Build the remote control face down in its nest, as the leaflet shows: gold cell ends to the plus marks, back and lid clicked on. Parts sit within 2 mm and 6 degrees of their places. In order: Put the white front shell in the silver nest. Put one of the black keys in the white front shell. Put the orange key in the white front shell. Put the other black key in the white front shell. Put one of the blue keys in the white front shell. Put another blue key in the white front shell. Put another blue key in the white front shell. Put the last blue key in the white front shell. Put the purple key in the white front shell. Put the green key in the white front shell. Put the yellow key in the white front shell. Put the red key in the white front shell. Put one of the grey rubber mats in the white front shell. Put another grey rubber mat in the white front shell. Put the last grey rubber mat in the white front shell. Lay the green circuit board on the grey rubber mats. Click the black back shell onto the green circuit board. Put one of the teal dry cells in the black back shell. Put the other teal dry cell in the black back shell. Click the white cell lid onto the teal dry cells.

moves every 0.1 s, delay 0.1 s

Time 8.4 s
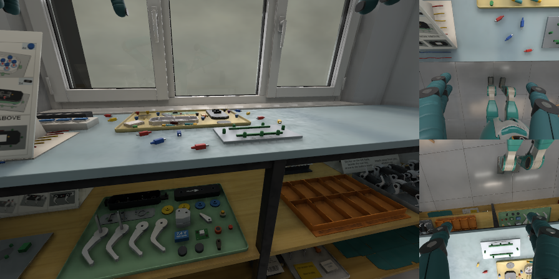C519 R559480299500600500401500486126t500425646i512574647m488574647e627438273 L449474319500600499599500515126t500575645i512426647m488426647e393429273 E492520

hold
E510497
E535488
E569477
E600466
E618460
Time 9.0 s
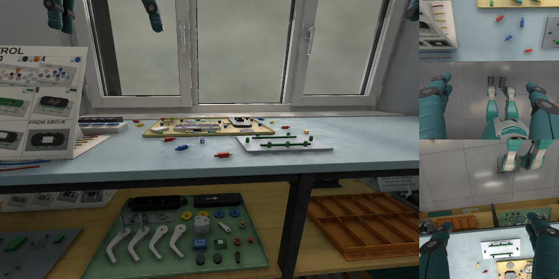C518 R566483291500600500400500498126t500425646i512574647m488574647e630441257 L460477324500600499600500503126t500575645i512426647m488426647e398432285 E502517

E619460
E602466
E569477
hold
hold
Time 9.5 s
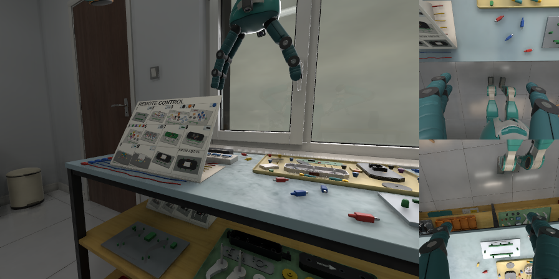C507 R591485246500600500415500552126t500425646i512574647m488574647e627443183 L520479332499600500586500448126t500575645i512426647m488426647e447434332 E533506

hold
hold
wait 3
B503500496
B509500485
B517499472
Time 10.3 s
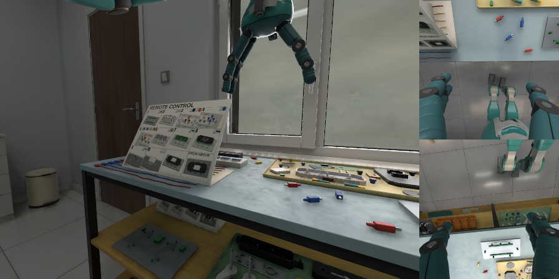C505 R589488241500600500418500558126t500425646i512574647m488574647e620446176 L523481331499600500582500443126t500575645i512426647m488426647e450437336 E534506

B525498459
B533497448
B538497438
B542497431
B545496426
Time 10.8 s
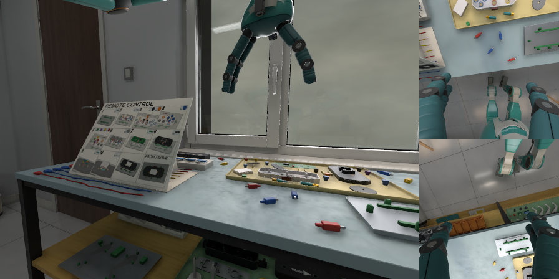C506 R592486237500600500421500561126t500425646i512574647m488574647e621444168 L530480330499600500579500439126t500575645i512426647m488426647e463435341 E534506

B547495424
B547495424
B545496427
B541496432
B537497439
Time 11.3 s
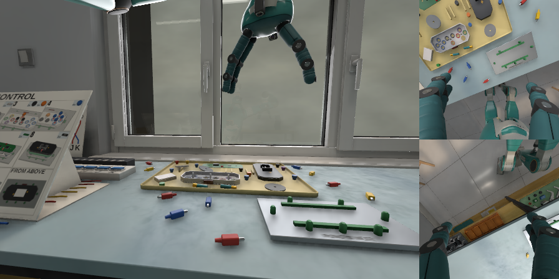C506 R595486243500600500419500559126t500425646i512574647m488574647e625444177 L530480333499600499581501442126t500575645i512426647m488426647e457435339 E534506

B531497448
B524498460
B517499472
B508500486
hold
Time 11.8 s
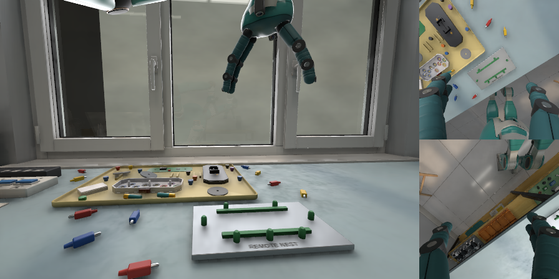C506 R593486242500600500418500558126t500425646i512574647m488574647e624444177 L527480333499600500582501443126t500575645i512426647m488426647e454434337 E534506

hold
hold
hold
L499501501500501500500
L490502504500504500500
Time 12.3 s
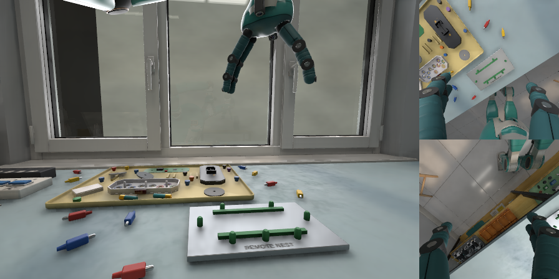C506 R593482244500600500417500556126t500425646i512574647m488574647e626440179 L525475332499600500583500445126t500575645i512426647m488426647e452430335 E534506

L479503509500509500500
L467506516500514500500
L457509521500518500500
L450510523500520500500
L446510525500521500500e451511490
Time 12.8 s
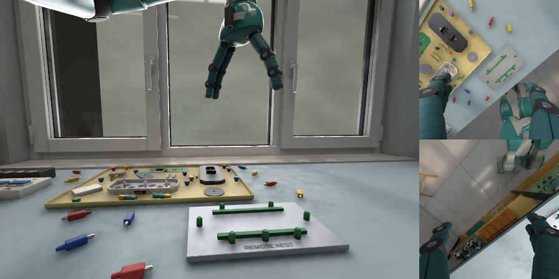C506 R593482244500600500417500556126t500425646i512574647m488574647e626440179 L509478339500600500568500427126t500575645i512426647m488426647e433436334 E534506

L445510526500523500500e451511486
L445510525501524500500e454511483
L444510526501523501500
L445510526500523501500
L449510524500521501500
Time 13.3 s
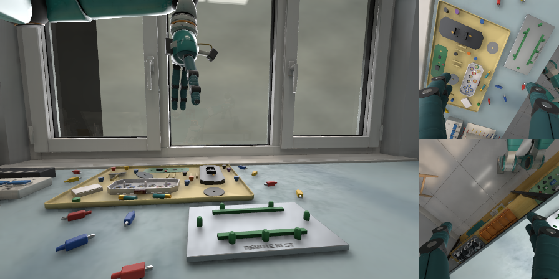C506 R593482243500600500417500556126t500425646i512574647m488574647e626440179 L482483351500600500537500407126t500575645i512426647m488426647e413441327 E534506

L456509521500519501500
L466506516500515501500
L476504511501511500500
L487502505501506500500
L496501502
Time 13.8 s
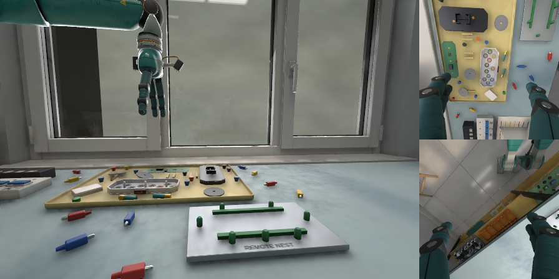C506 R593482244500600500417500556126t500425646i512574647m488574647e626440179 L461487360500600500506500400126t500575645i512426647m488426647e401444318 E534506

hold
L501500500
L500501500t500496500i500504500m500504500
L501509499t500488500i500512500m500512500
L501521499t500488500i500512500m500512500
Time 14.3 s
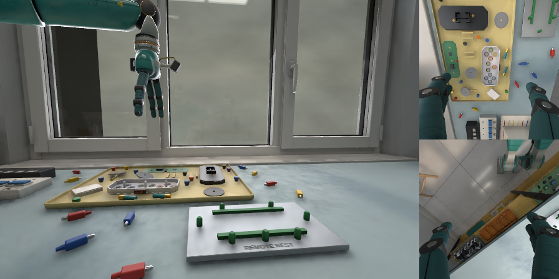C506 R593482244500600500417500556126t500425646i512574647m488574647e626440179 L460488361500600500504500400126t500574646i512427647m488427647e400444318 E534506

L501533499t500490500i500511500m500511500
L502542498499499500500t500493500i500511500m500511500
L502550497t500494500i500510500m500510500
L502554498t500495500i500504500m500504500
L502551498t500494500i500503500m500503500
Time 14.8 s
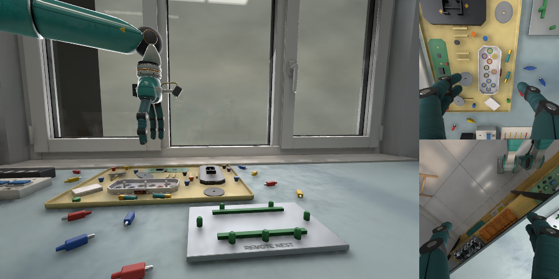C506 R593482244500600500417500556126t500425646i512574647m488574647e626440179 L460506360499600499506499400095t500558646i512446647m488446647e400446318 E534506

L502544498500499500500t500496501i500506500m500506500
L502533498t500501500i500502500m500502500
L501524499t500499500
L500512500t500487499i500509500m500509500
Lt500497499i500499500m500499500
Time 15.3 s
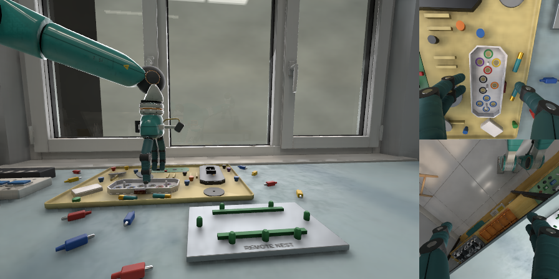C506 R593482244500600500417500556126t500425646i512574647m488574647e626440179 L461528360499600499507499400087t500555646i512450647m488450647e402449321 E534506

Lt500501499
hold
hold
hold
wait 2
L501505501
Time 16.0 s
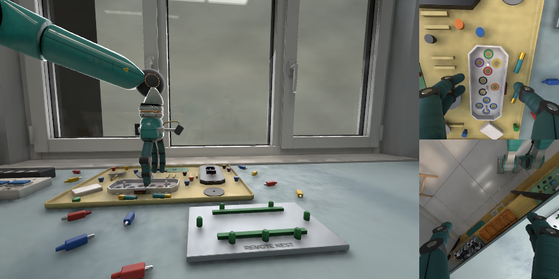C506 R593482244500600500417500556126t500425646i512574647m488574647e626440179 L461529360499600499507499400085t500552645i512449647m488449647e402449321 E534506

L501511502
L500512502
L500510501
L500508500
L500508499
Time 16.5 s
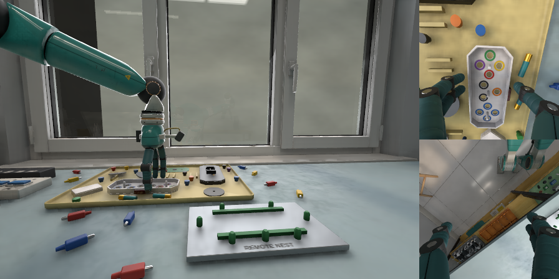C506 R593482244500600500417500556126t500425646i512574647m488574647e626440179 L461533360499600499507499400085t500552645i512449647m488449647e403450322 E534506

hold
hold
hold
Lt500494500i500504499m500504499
hold
Li500504500m500504500
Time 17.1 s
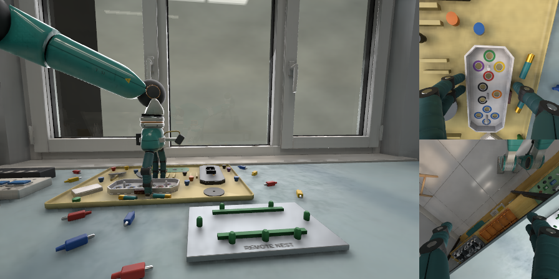C506 R593482244500600500417500556126t500425646i512574647m488574647e626440179 L461535360499600499507499400081t500549645i512451647m488451647e403450323 E534506

Li500506500m500506500
hold
Lt500499500i500505500m500505500
Lt500499500i500501500m500501500
Lt500493500i500505500m500505500
Lt500488500i500508500m500508500
Lt500487499i500510499m500510499
Lt500485499i500512499m500512499
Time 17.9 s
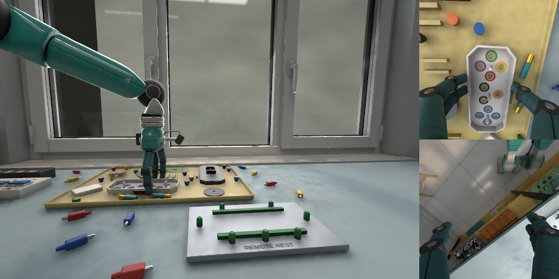C506 R593482244500600500417500556126t500425646i512574647m488574647e626440179 L461535360499600499507499400071t500546645i512457646m488457646e403450323 E534506

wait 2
L500497501
L500493501
L500489500
L500486500500500499500
L500484500
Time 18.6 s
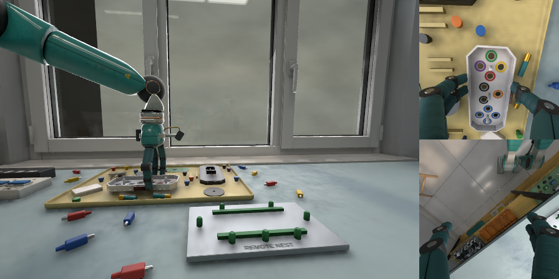C506 R593482244500600500417500556126t500425646i512574647m488574647e626440179 L461532360499600499507499400071t500545646i512457646m488457646e403450322 E534506

L501485500
L501490500
hold
hold
hold
L503498496500494500500
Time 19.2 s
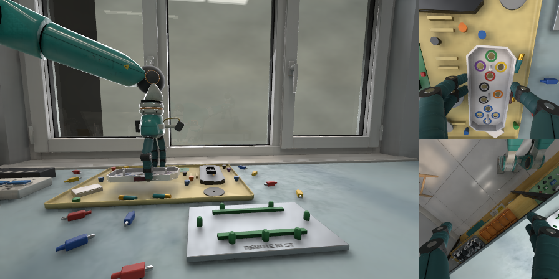C506 R593482244500600500417500556126t500425646i512574647m488574647e626440179 L462527360500600499507499400071t500545646i512457646m488457646e401449321 E534506

L507495492500487500500
L512492488500480500500
L516491484500474500500
L519491482500469500500
L521492481500467500500
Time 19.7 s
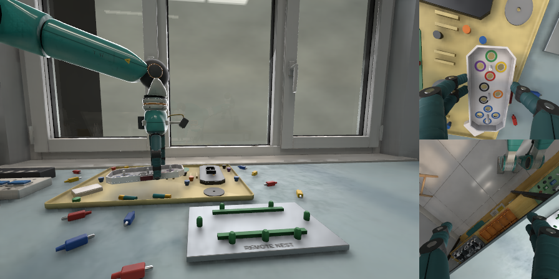C506 R593482244500600500417500556126t500425646i512574647m488574647e626440179 L466524355500600500534500406071t500545646i512457646m488457646e402449321 E534506

L521494481499466499500
L521495483499465499500
L522497483499465500500
L523498484499465500500e516499511
L522498484499465500500
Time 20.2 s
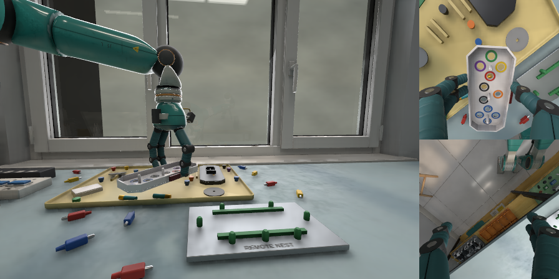C506 R593482244500600500417500556126t500425646i512574647m488574647e626440179 L478521346500600500583499444071t500545646i512457646m488457646e407449326 E534506

L521498485500466499500
L519499483499466499500
L519499482499465500500
L520499479499465500500
L520499476499465500500
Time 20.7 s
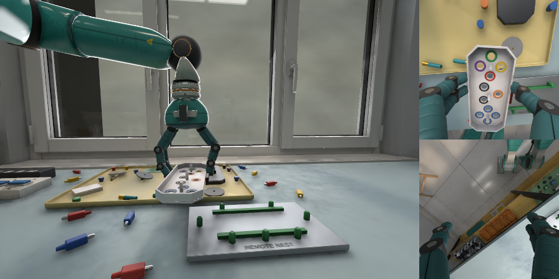C506 R593482244500600500417500556126t500425646i512574647m488574647e626440179 L490520336501600500599499511071t500545646i512457646m488457646e417450332 E534506

L520499473499465500500e521496509
L520499470499465500500e523497510
L520499467499465499500e526498509
L520501466499465499500
L519502468499465500500
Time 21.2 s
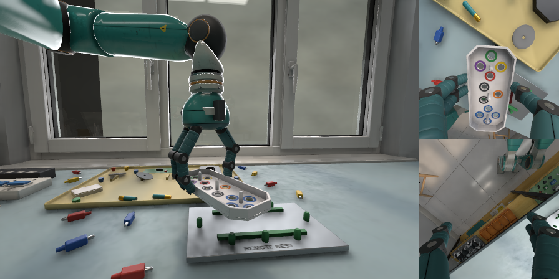C506 R593482244500600500417500556126t500425646i512574647m488574647e626440179 L500520323501600500577499564071t500545646i512457646m488457646e427449336 E534506

L518501472499466500500
L516503476499465500500
L515506479499465500500
L515508481499468500500e528502504
L515510483499472500500e527501503
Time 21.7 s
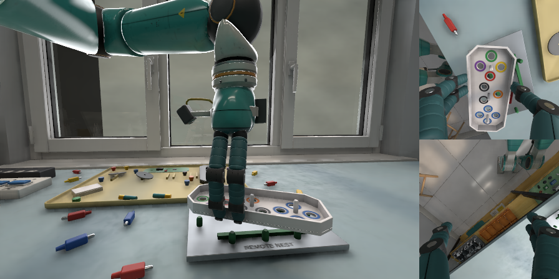C506 R593482244500600500417500556126t500425646i512574647m488574647e626440179 L510521308501600501523499597071t500545646i512457646m488457646e443450341 E534506

L512511487499479499500
L507510492499486499500
L503506497500493500500
hold
L500500500
